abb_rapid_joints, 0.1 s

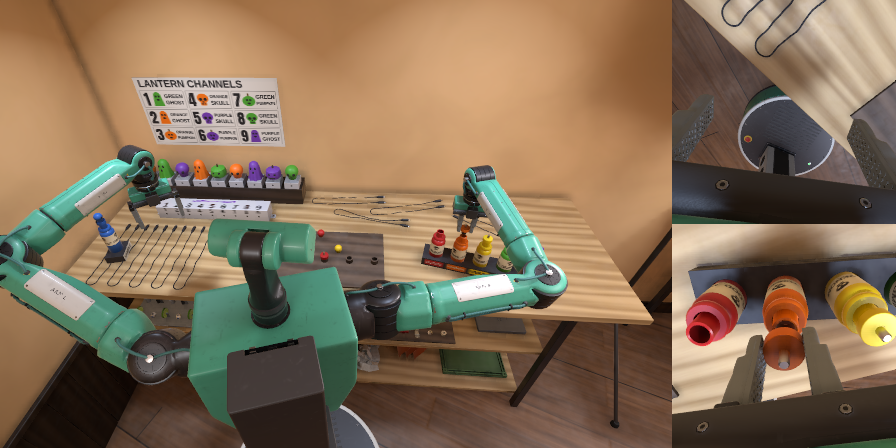R joints 77 98 -65 96 -87 103 -156, 400 -674 179, 0 0 -100, -42 -91 0, 30. L joints 127 52 -107 98 -66 99 -118, 557 308 303, 0 0 -100, 30 -96 0, 110. Torso joints 552. Base. Camera -415 -48 1010, 74 -15 -65, -22 -97 -2
T_ROB_R: MoveAbsJ [77.1,97.8,-64.6,96.3,-86.7,102.5,-155.5], vmax, fine, tool0;
T_ROB_R: g_MoveTo 30.1;
T_ROB_L: MoveAbsJ [126.6,51.9,-106.8,98.0,-66.3,99.2,-118.0], vmax, fine, tool0;
T_ROB_L: g_MoveTo 110.0;
Set_torso [551.8];
Set_base [0.0,0.0,0.0];

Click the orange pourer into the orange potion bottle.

T_ROB_R: MoveAbsJ [76.8,98.1,-64.8,96.4,-86.8,101.9,-155.8], vmax, fine, tool0;
T_ROB_R: g_MoveTo 20.2;
Set_base [-0.1,0.0,0.0];
